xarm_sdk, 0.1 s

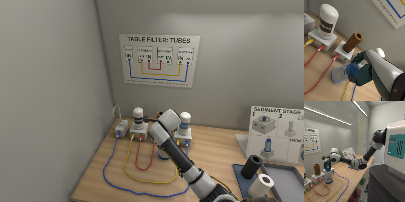R 454 -429 156, -1 0 -100, 68 -73 -1, 37, tips 15 21 124, 24 72 125, 7 73 125, -10 43 56, -22 42 51. Base. Head -36 33. Camera 66 -57 725, 68 -49 -55, -58 -81 0
arm.set_servo_cartesian([453.6, -429.4, 156.4, -179.6, 0.1, 42.7])
arm.set_gripper_position(324)
arm.move_thumb(14.6, 21.0, 124.2)
arm.move_index(24.2, 72.5, 125.2)
arm.move_middle(7.2, 72.8, 125.4)
arm.move_ring(-9.7, 42.8, 55.6)
arm.move_little(-21.8, 41.7, 50.7)
base.move(0.0, 0.0, 0.0)
head.move(-35.6, 33.0)

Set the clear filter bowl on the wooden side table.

arm.set_servo_cartesian([453.7, -429.1, 152.8, -179.6, 0.2, 41.8])
arm.set_gripper_position(188)
arm.move_thumb(17.6, 55.0, 112.2)
arm.move_index(21.4, 55.4, 120.3)
arm.move_middle(6.2, 56.8, 119.4)
arm.move_ring(-9.8, 43.0, 55.3)
arm.move_little(-21.1, 40.9, 51.5)
base.move(0.2, -0.1, 0.0)
